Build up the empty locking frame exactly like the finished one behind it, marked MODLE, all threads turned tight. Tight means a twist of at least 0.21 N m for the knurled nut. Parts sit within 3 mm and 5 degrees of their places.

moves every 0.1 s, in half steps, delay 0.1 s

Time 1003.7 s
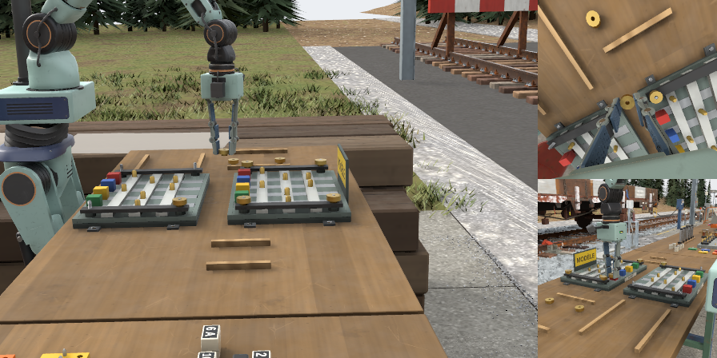C513 R464584703500600500599500489028e411449722

R442500478501408503500
R443500476501420503500
R450500480502438501500
R460504485502458501500
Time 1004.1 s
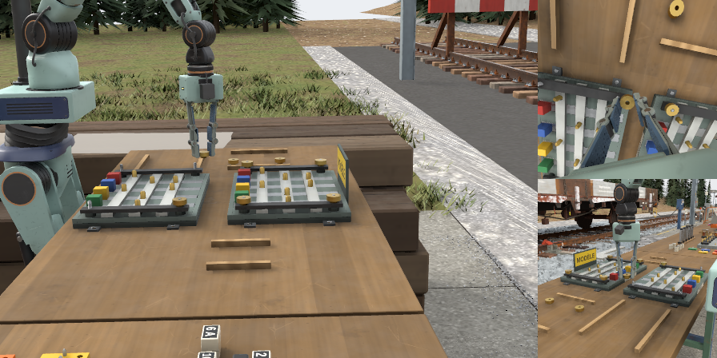C513 R452584698500600500586500551028e403444714

R478506490500478500500
R489504494
R496502498499498502500
hold
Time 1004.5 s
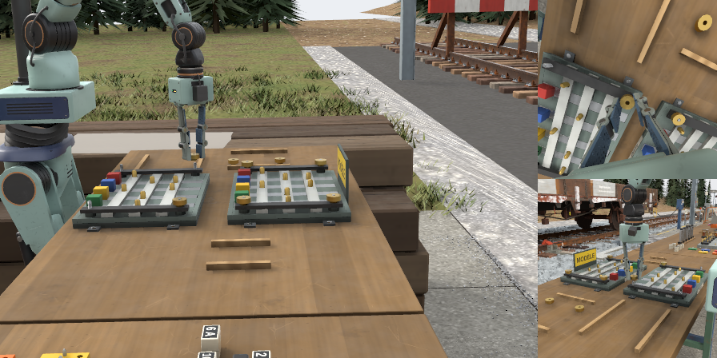C513 R447585696500600500577500564028e400443710

R502500501500500500500
hold
R501500498
R504502497498500499500
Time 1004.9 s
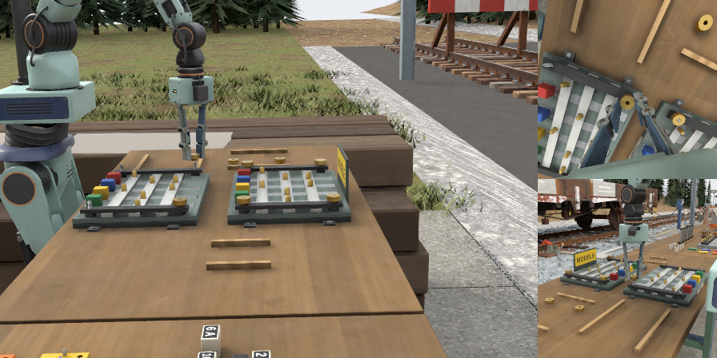C513 R448585696500600500577500564028e400443710

R503504499
R500504500
R500506500
R500506500
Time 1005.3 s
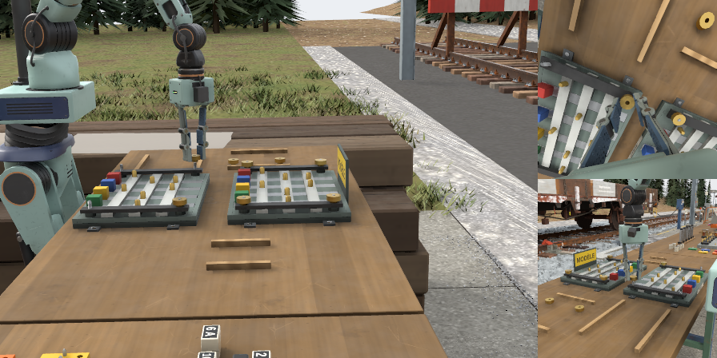C513 R448586696500600499577500564028e401444710

R500504500
R500504500
R500506500
R500510500
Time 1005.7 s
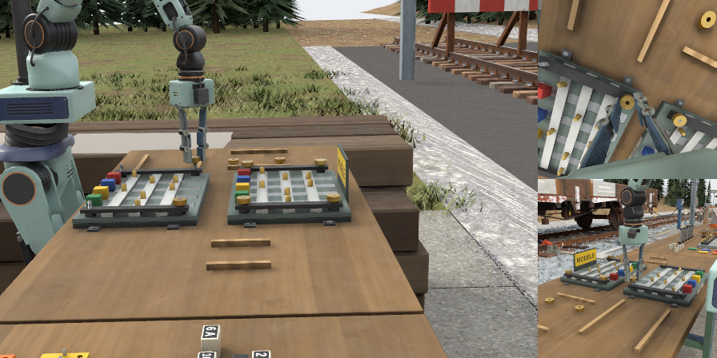C513 R448587696500600499577500564028e401444710

R500510500
R500508500
hold
hold
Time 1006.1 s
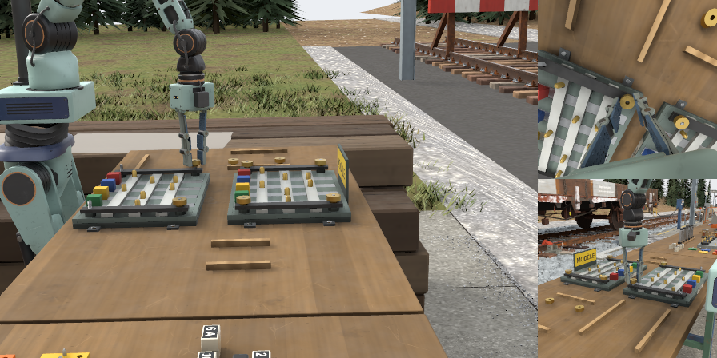C513 R448589696500600499577500564028e402446710

hold
R500500500500522500500
R498502499500560500500
R498502499498586499500
R498504499498594499500
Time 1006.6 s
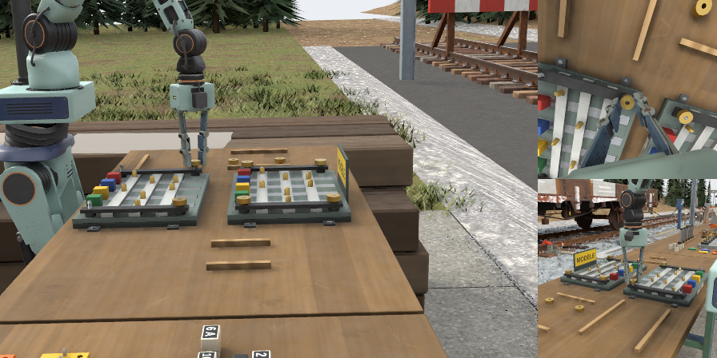C513 R448589696500600500588500547028e403446711

R498502499497592501500
R500502500499594502500
R500504500500594500500
R500504500498596499500
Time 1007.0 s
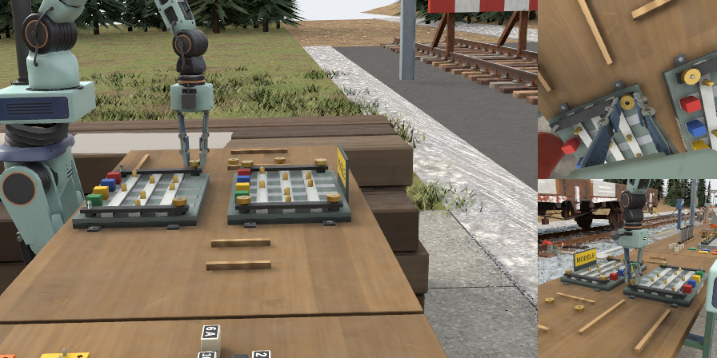C513 R448590696500600500598500479028e406446717

R500502500498596499500
R500502500498596499500
R500504500498592499500
R500504500498590499500
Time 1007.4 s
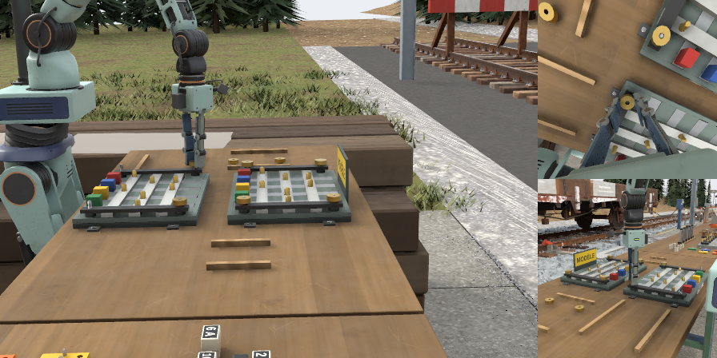C513 R448590696499600501560501420028e409446723

R500502500498594499500
R500502500498594499500
R502502501498594499500
R503502499498594499500
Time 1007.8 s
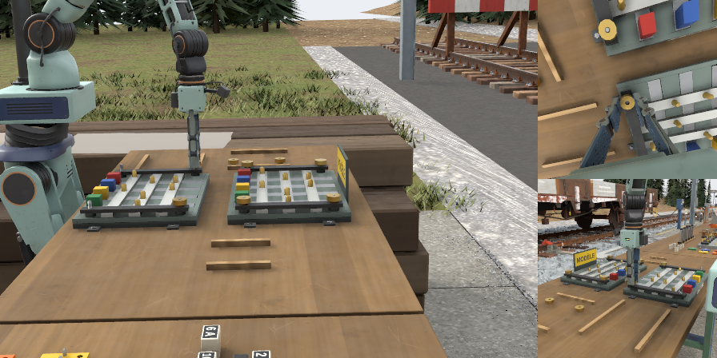C513 R448590696500600501494501400028e412448729

R503502499498594499500
R503504499498592499500
R504502500498594499500
R504502500496594498500
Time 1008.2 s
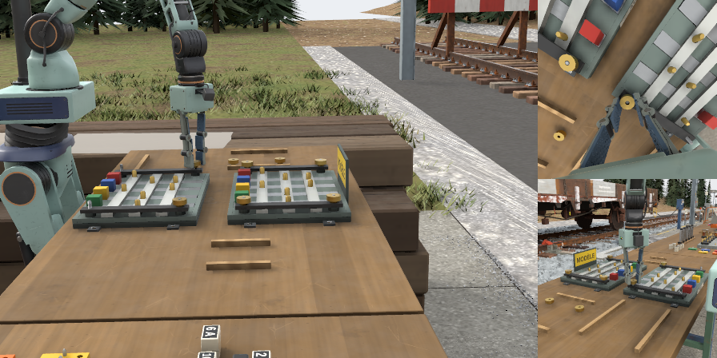C513 R448590696500600502431501428028e415450735

R504502500496596498500
R504502500498596499500
R505502498498594499500
R505502498498590499500
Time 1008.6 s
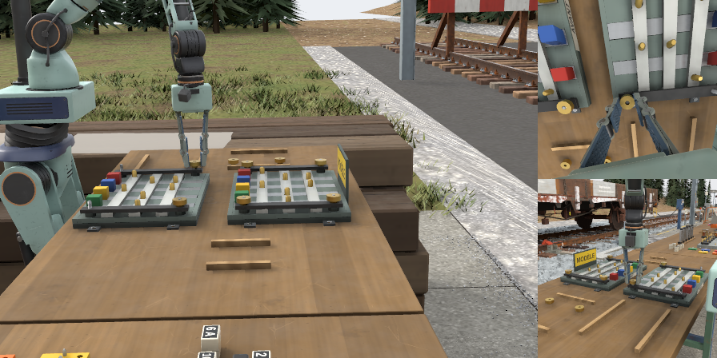C513 R447590696500600501400500491028e417452742

R507502499499592497500
R507502499499596497500
R507502499498596499500
R507502499497594496500
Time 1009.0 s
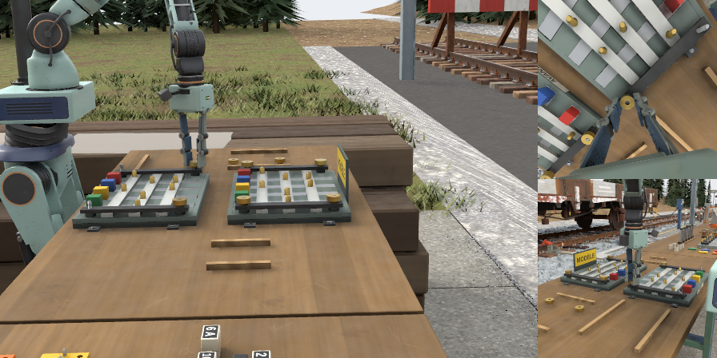C513 R447591696500600501418499558028e420456749

R507502499497594496500
R508502498497594496500
R508502498497582496500
R508502498497550496500
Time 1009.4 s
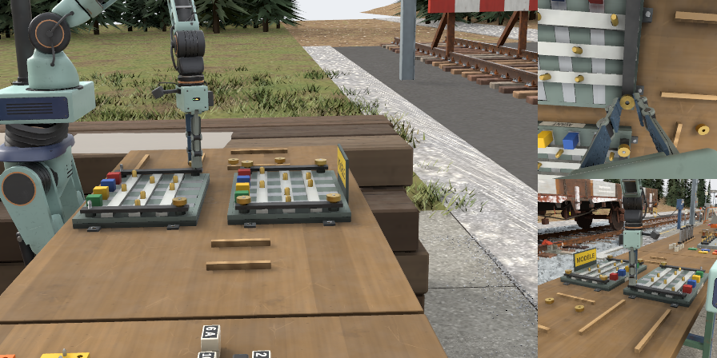C513 R447591696500600501475499597028e423461755

hold
hold
R500500500500500500500
hold
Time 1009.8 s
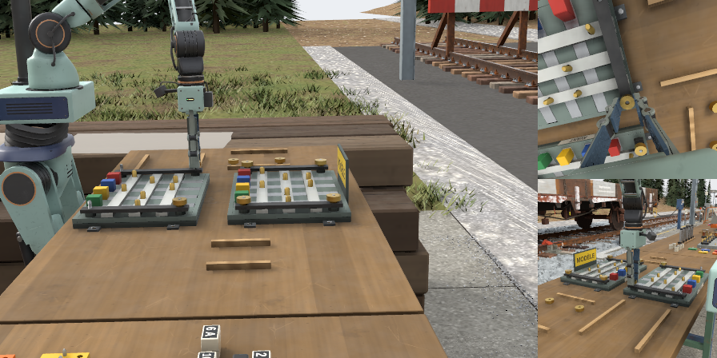C513 R447591696500600500497500600028e423462757

hold
hold
hold
R503500499500500500510
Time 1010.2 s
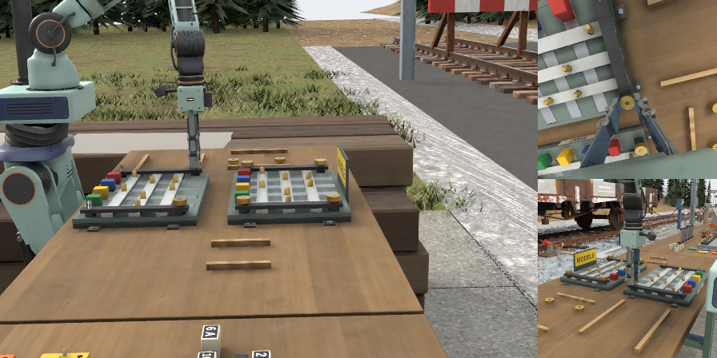C513 R447591696500600500498500600028e423462757

R502500501500500500509
R500500500
hold
R501502498498476499500
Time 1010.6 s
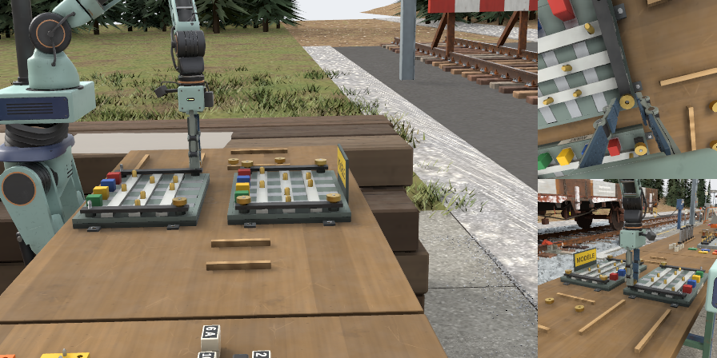C513 R447591696500600500498500600037e423462757

R503502499498430499500
R503502499501394503500
R503502499501384503500
R500500500499382502500e487476466
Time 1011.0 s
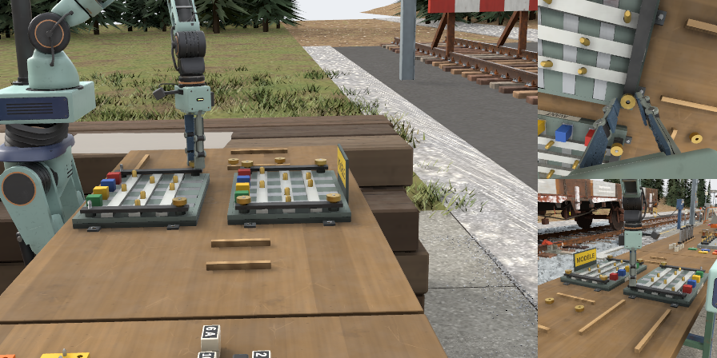C513 R448591696500600500444500583037e422459752

R497500501499380502500
R498500499501378503500
R500502500501382503500
R500500500502382501500
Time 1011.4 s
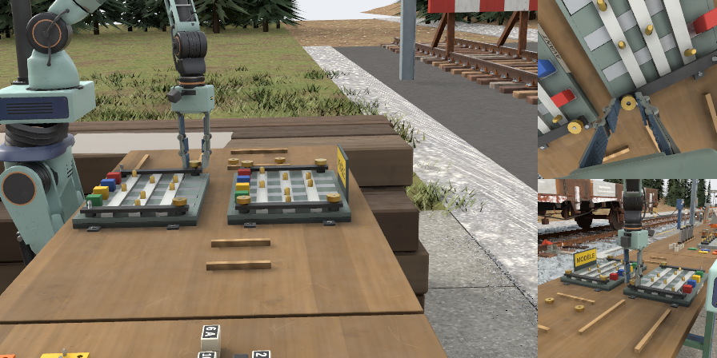C513 R448591696500600500400500508037e419454744

R497500501502382501500
R498500499501380503500
R500502500501378503500
R500502500502382501500e485490465
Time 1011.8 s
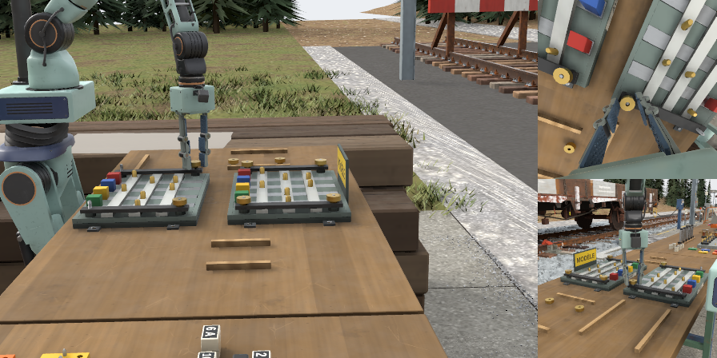C513 R448591696500600500431500427037e415450734

R498500499502382501500
R499500502502380501500
R499500502502382501500
R498502499500382500500
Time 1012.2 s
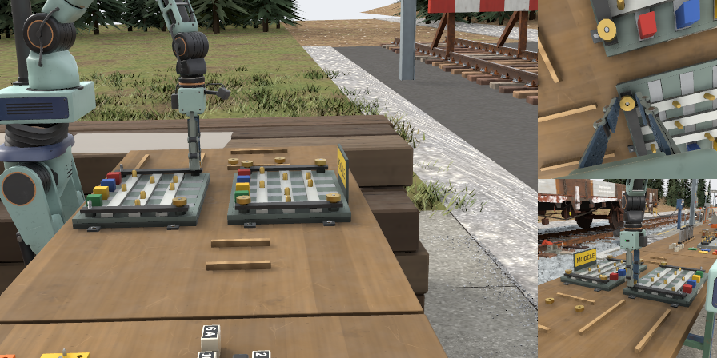C513 R448591696500600500514500401037e411448726

R500500500500382500500
R499500502501378503500
R500502500501380503500
R498502499502382501500
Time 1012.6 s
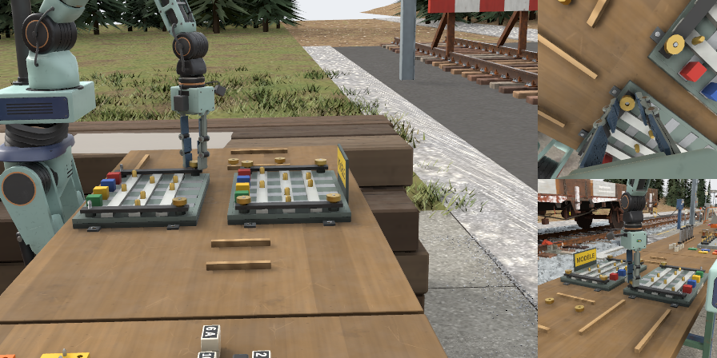C513 R448591696500600500586500449037e407447717

R497500501502382501500
R499500502502380501500e482502465
R499502502502382501500
R500502500502404501482
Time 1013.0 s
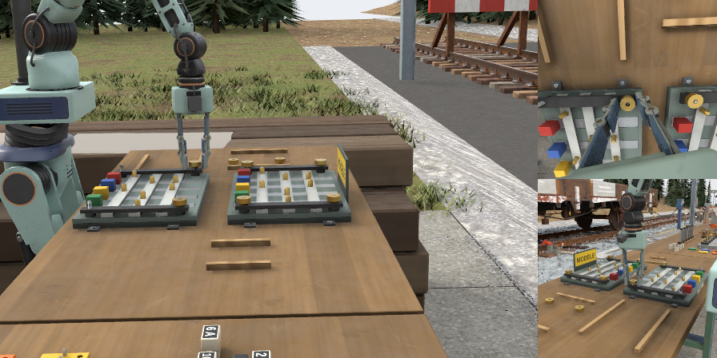C513 R448591696500600500593500536037e404447709

R500500500502452501500
R500500500
hold
hold
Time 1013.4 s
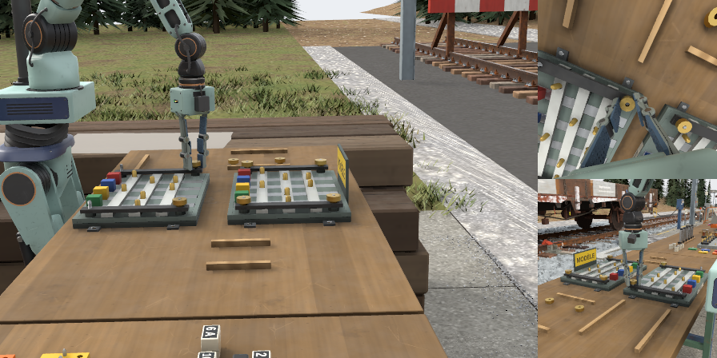C513 R448591696500600500577500564028e402448704

hold
R500500500500522500500
R500500500498570499500
R500500500498606499500
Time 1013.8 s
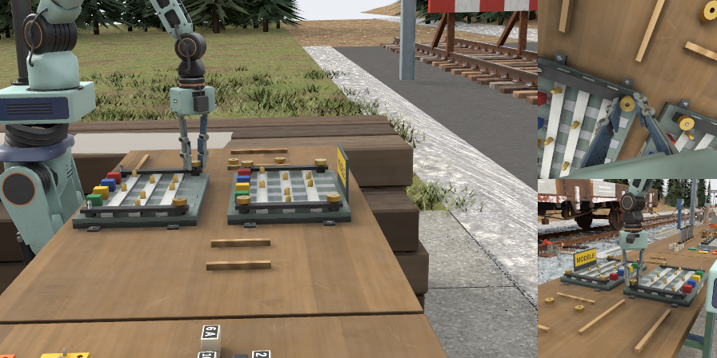C513 R448591696500600500585500553028e402448705

R500498500498616499500
R500498500498620499500
R499498497498622499500e520496547
R499498497498620499500
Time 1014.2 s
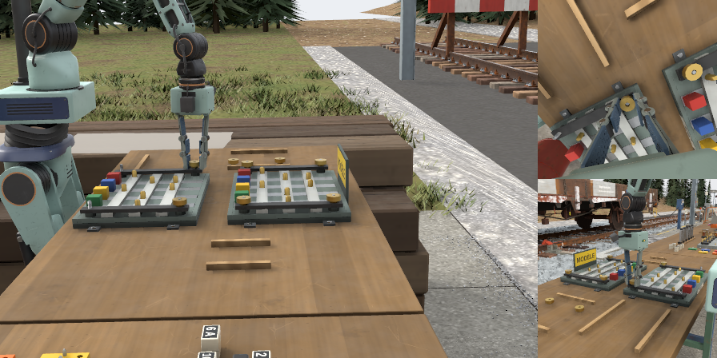C513 R448591696500600501595500469028e405447712

R499498497496620498500
R499496497496620498500
R501496498498620499500
R501496498498620499500
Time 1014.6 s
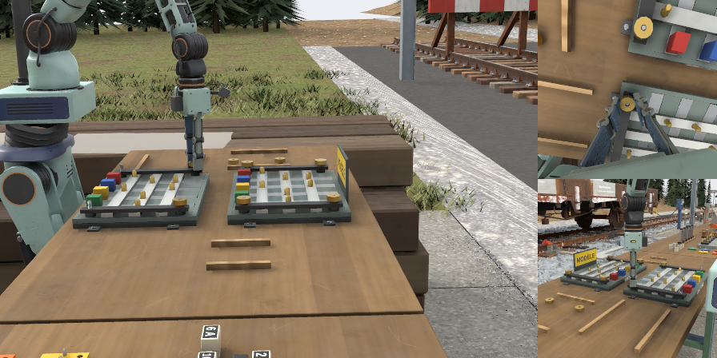C513 R448591696500600501535501406028e409447721

R501496498498620499500
R501494498498620499500
R501494498498616499500
R503494499496618498500
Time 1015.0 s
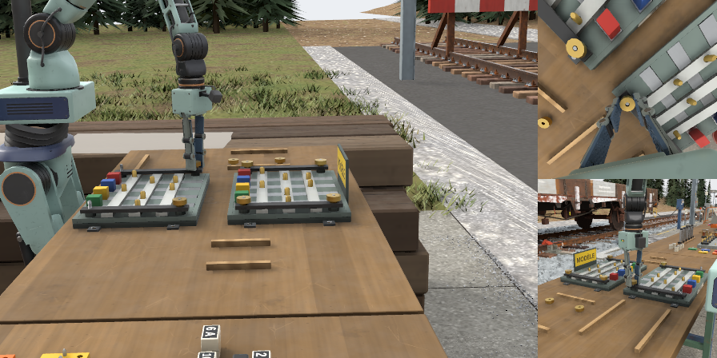C513 R448592696500600501449501414028e413449729

R503494499496620498500e520514556
R503492499498620499500
R503492499498620499500
R504492500498618499500
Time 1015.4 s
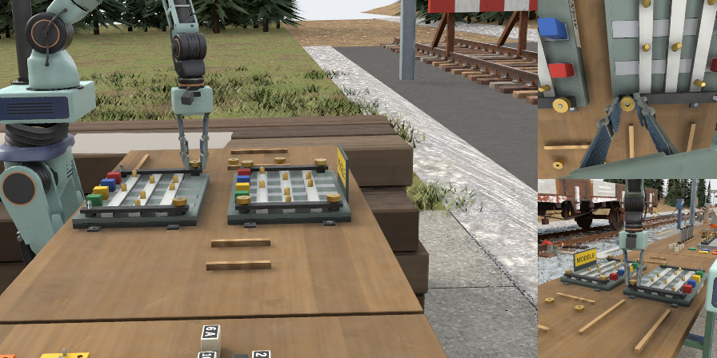C513 R448592696500600501401500486028e417452739

R504492500498620499500
R505492498499620497500
R507490499497618496500
R507490499497620496500e512526550
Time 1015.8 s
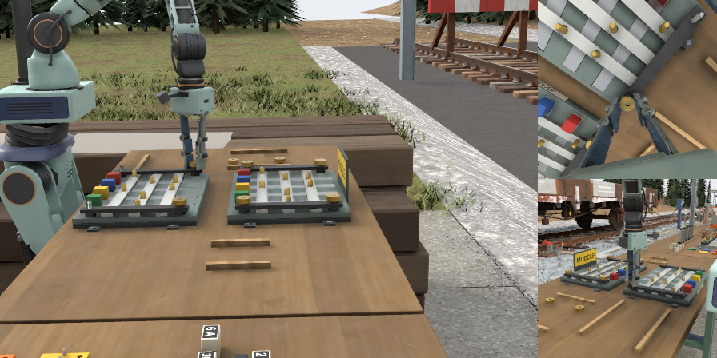C513 R447592696500600501427499569028e421457748

R507490499497620496500
R507490499499596497500
R507490499499550497500
hold
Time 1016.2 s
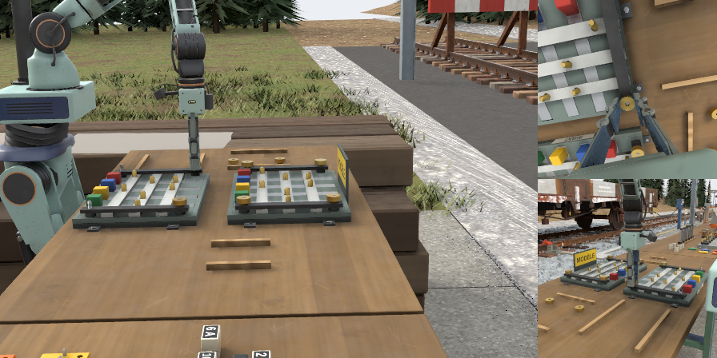C513 R447592696499600501495499600028e424463756

hold
R500500500500500500500
hold
hold
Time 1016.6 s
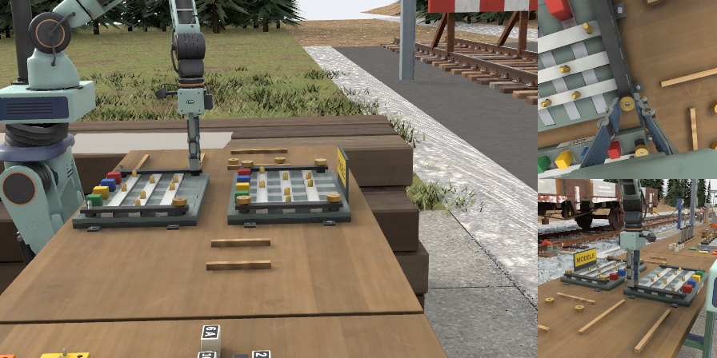C513 R447592696499600501499499600028e424463756

hold
R500500500500500500500
hold
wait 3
R500500500500498500510
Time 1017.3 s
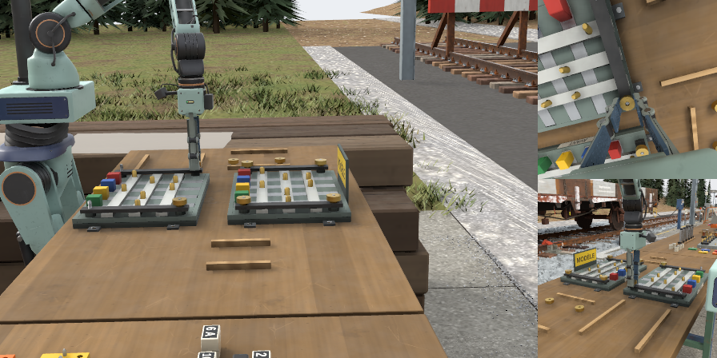C513 R447592696500600501499499600028e424463756

R500500500500498500509
hold
hold
R500500500498472499500
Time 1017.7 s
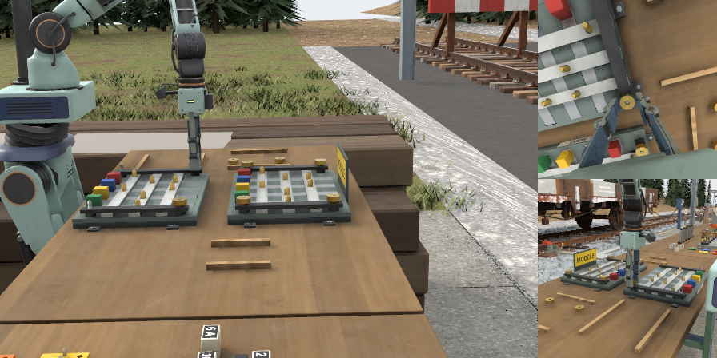C513 R447592696500600501499499600037e424463756

R503496499497426501500
R503494499499392502500
R502496501501382503500
R500498500501382503500e486474463
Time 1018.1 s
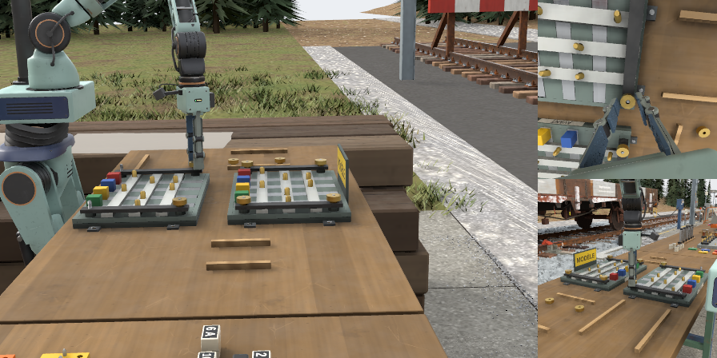C513 R448592696500600500454500589037e422459753

R498500499501380503500
R498502499502380501500
R498500499502382501500
R498500499500382500500e483482464
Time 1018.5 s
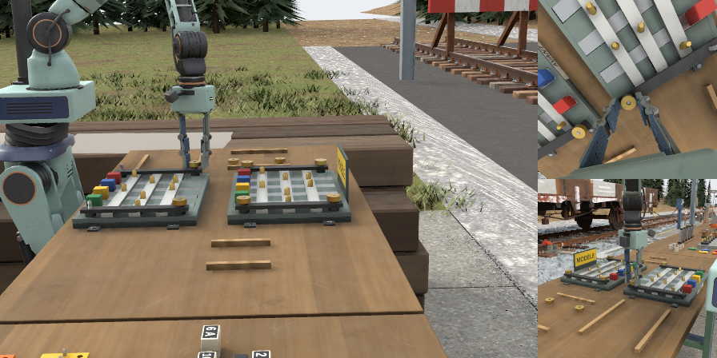C513 R448591696500600500402500519037e419454743

R499502502499380502500
R499502502501380503500
R500500500501378503500
R498500499502378501500
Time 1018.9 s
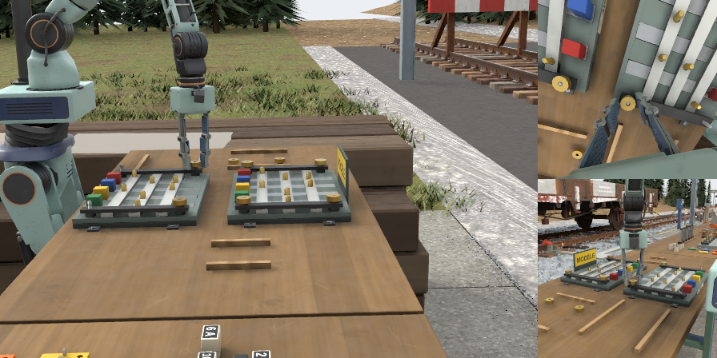C513 R448591696500600500423500436037e415450735

R497500501502380501500
R500500500501380503500
R500502500501382503500
R499502502502382501500
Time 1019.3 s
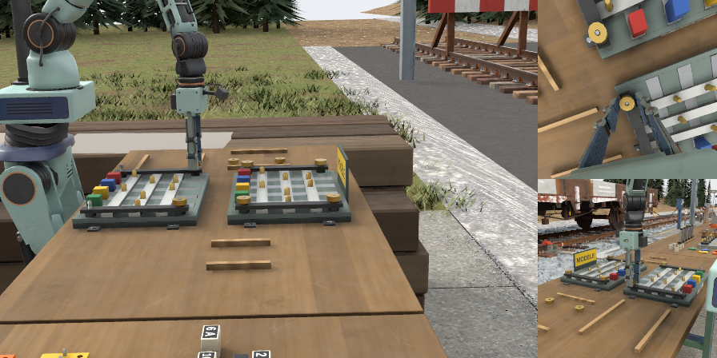C513 R448591696500600500503500400037e411448726

R498500499502382501500
R498500499502382501500
R500502500502382501500e486498467
R499502502502382501500
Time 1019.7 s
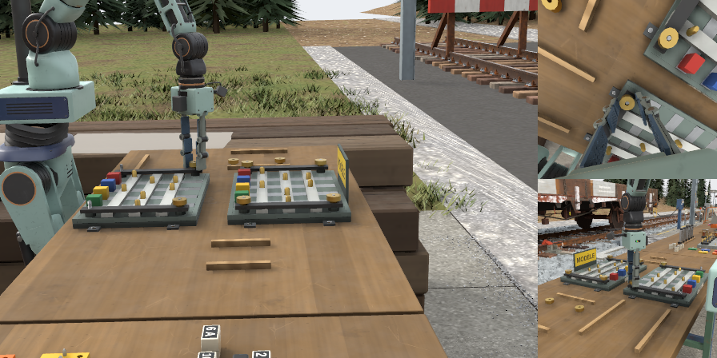C513 R448591696500600500580500440037e407447717

R499500502502380501500
R499500502502380501500
R500502500502380501500
R500502500500402500483
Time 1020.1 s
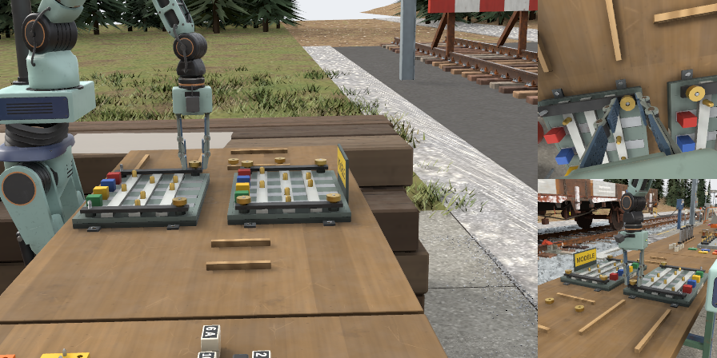C513 R448591696500600500597500524037e404447709

R497502501500450500500
R499502502500486500500
hold
hold
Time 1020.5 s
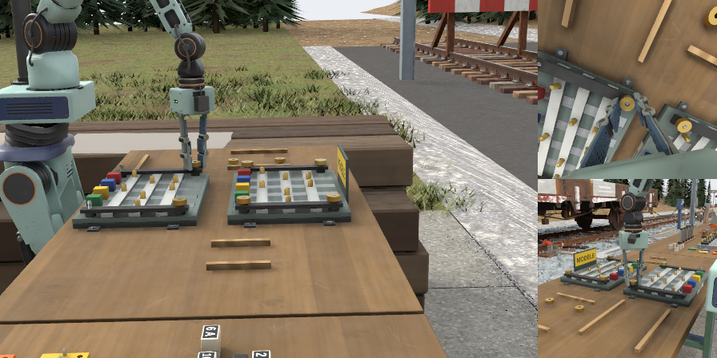C513 R448591696500600499577500564029e402447705

hold
R497502501500524500500
R497500501500570500500
R498500499500606500500
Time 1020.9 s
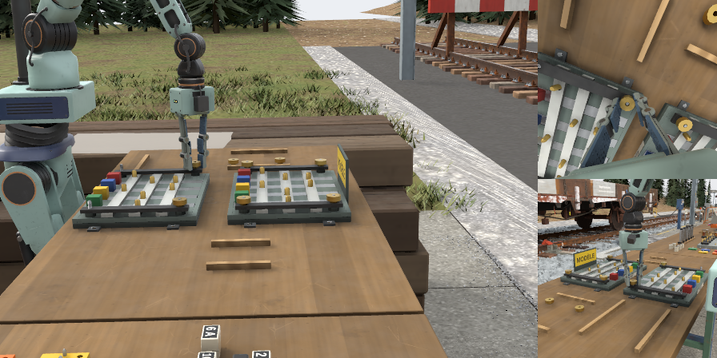C513 R448591696500600500581500559028e402447705

R500500500500618500500
R500500500498620499500e521498545
R500500500498624499500
R500500500498622499500
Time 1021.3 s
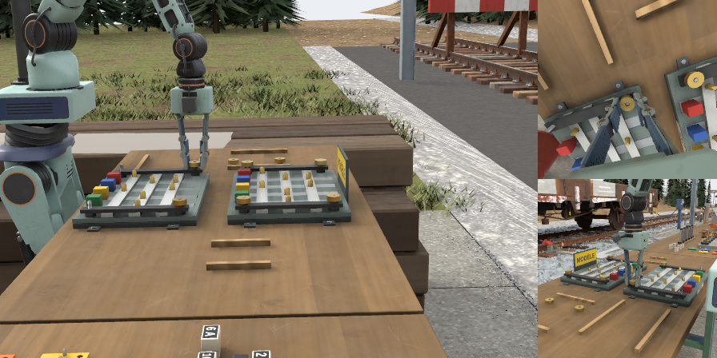C513 R448591696500600501598500481028e406447712

R500498500498620499500
R500498500497618501500
R501498498498618499500
R501498498498618499500
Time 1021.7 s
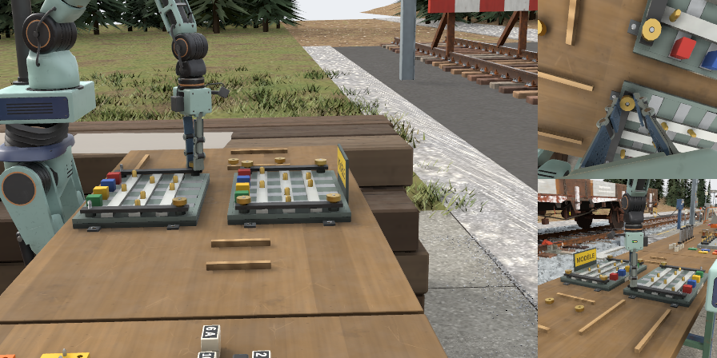C513 R448592696500600500545500411028e410447721

R501496498498618499500e521508550
R501496498498620499500
R503496499498620499500
R503496499496620498500
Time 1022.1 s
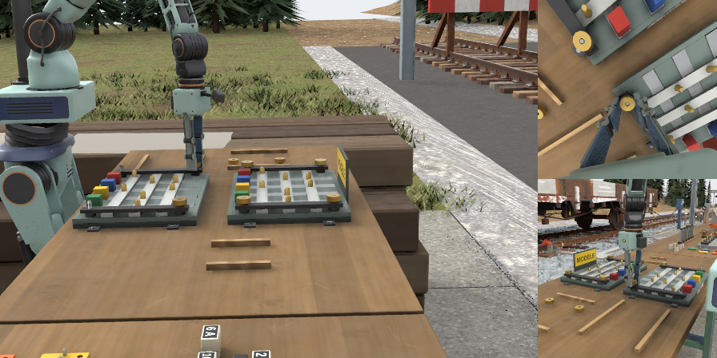C513 R448592696500600501459501409028e414449730

R503496499496618498500
R503494499498618499500
R504494497498622499500
R505494498498620499500
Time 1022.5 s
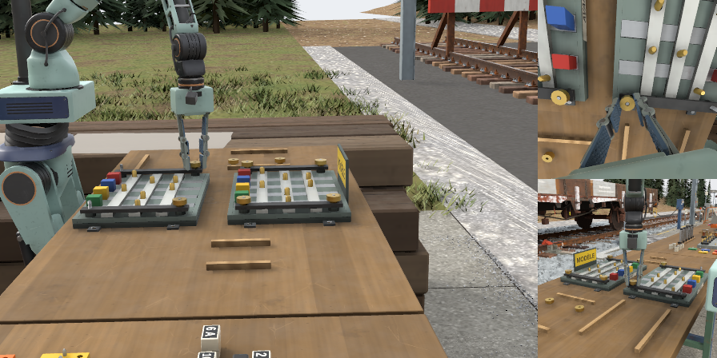C513 R448592696500600501403500475028e417452739

R505494498498618499500
R505494498496618498500e515524551
R505492498496620498500
R505492498497618496500
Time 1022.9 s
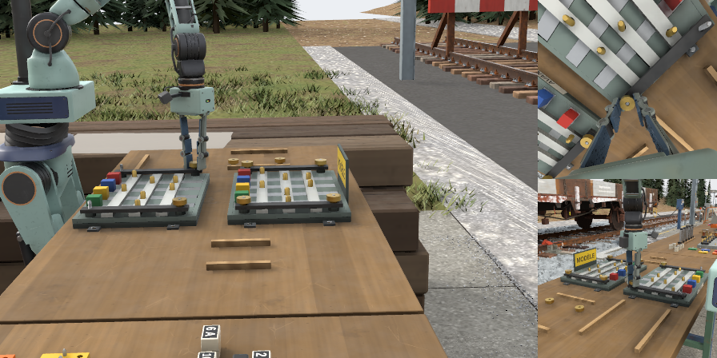C513 R447592696499600501420499560028e421457748

R507492499497620496500
R507492499497598496500e508522536
R507492499499552497500e502512522
hold
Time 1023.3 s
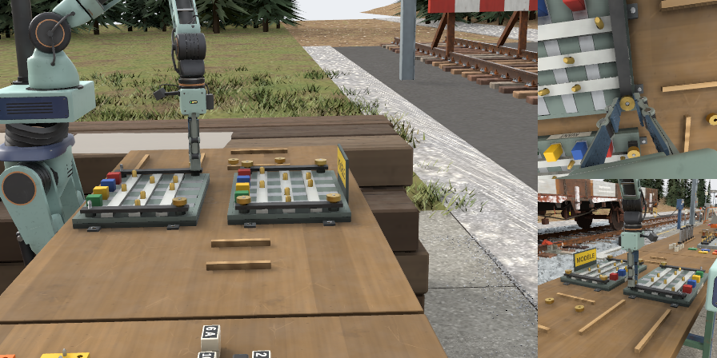C513 R447592696499600500491499600028e424463756

hold
hold
R500500500500500500500
hold
hold
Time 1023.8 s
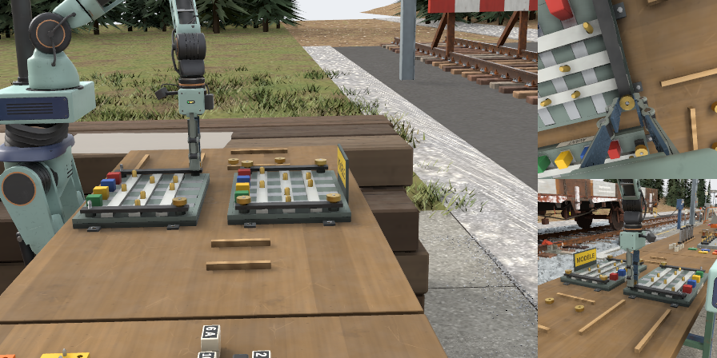C513 R447592696499600501499499600028e425464757

hold
R500500500500500500500
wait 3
R500500500500498500510
R500500500500498500509
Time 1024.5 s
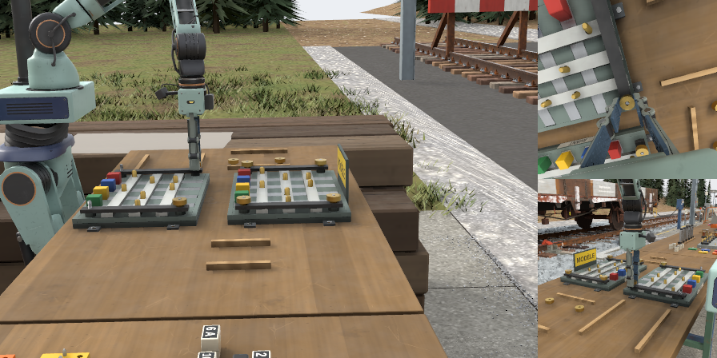C513 R447592696499600501499499600028e425464757

hold
hold
R497500501500490500500
R500498500498448499500e484468466
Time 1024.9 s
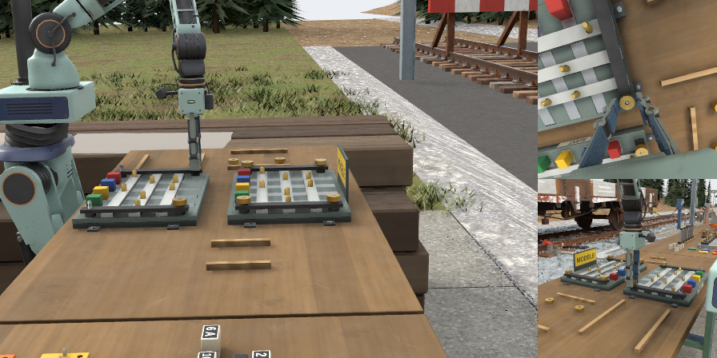C513 R447592696499600501498499600037e424464757

R503496499498404499500
R502496496500382500500
R498500499501382503500
R500500500501378503500
